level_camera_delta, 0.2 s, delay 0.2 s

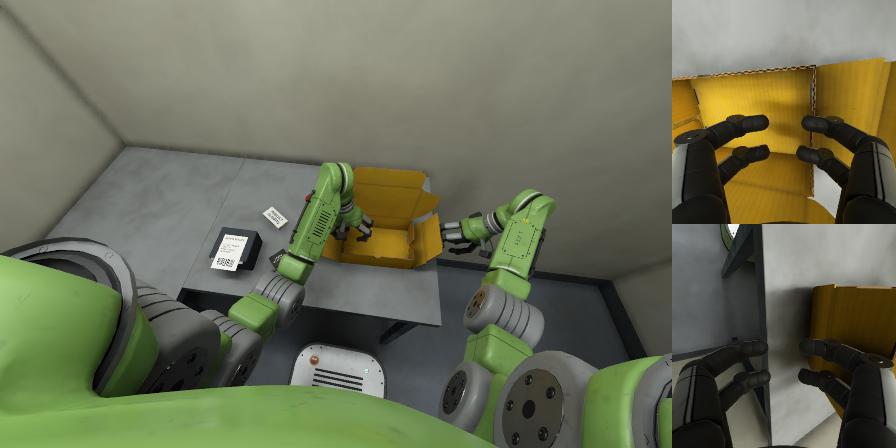R 344 694 358, -51 86 6, -85 -51 9, 30, tips 18 -23 130, 18 23 130, -18 23 131, -18 -23 131. L 56 688 386, 23 97 -8, -95 24 20, 31, tips 18 25 131, 18 -23 130, -18 -23 130, -18 22 130. Base. Head 10 58. Camera 752, 0 85 53, 100 0 0

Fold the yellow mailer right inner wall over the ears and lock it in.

R440483508498500494501t500500500i500500500m500500500r500500500 L498514496498500498508t500508506i500500500m500499500r500506503 B500500500 E499500
